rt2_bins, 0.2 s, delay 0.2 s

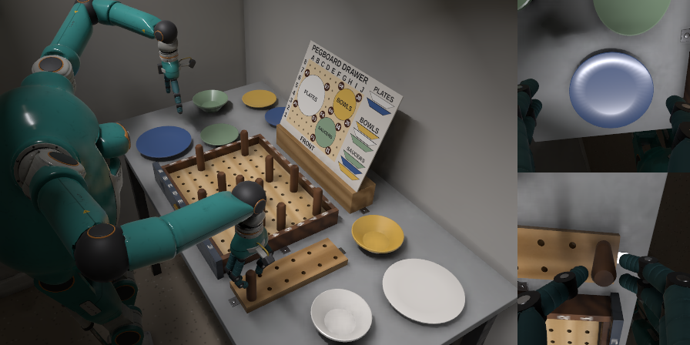R 396 -442 106, -1 1 -100, -95 -32 0, 31, tips 0 -25 145, 12 24 147, -12 24 147. L 374 316 166, 0 0 -100, 0 -100 0, 126, tips 0 75 145, 12 -74 147, -12 -74 147. Base. Camera 199 -1130 974, 24 74 -62, 95 -32 -2

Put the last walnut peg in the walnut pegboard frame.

0 129 128 129 128 128 128 225 128 133 128 128 127 128 128 127 128 128 128 128 128 128 128 0 128 128 128 128 128 128 128 128 128 128 128 128
